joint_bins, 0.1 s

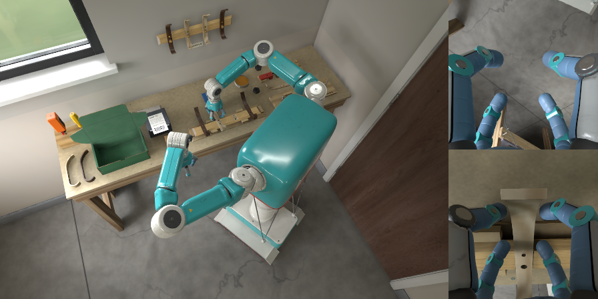R joints 94 32 -91 90 -82 74 58, 447 -59 33, -4 0 -100, -96 -29 4, 47, tips 0 -31 123, 30 0 123, 0 30 123, -30 0 123. L joints 93 98 -70 136 -64 90 -56, 295 330 205, 0 0 -100, -42 -91 0, 56, tips 0 34 123, 35 0 123, 0 -35 123, -34 0 123. Torso joints 428. Base. Camera -170 663 1363, 29 -38 -88, -78 -62 1

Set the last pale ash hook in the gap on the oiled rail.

129 129 128 129 129 129 128 96 128 128 128 128 128 128 128 128 128 128 128 128 128 128 128 128 128 128 128 112 128 128 128 128 128 128 128 128 128 128 128 128 128 128 128 128
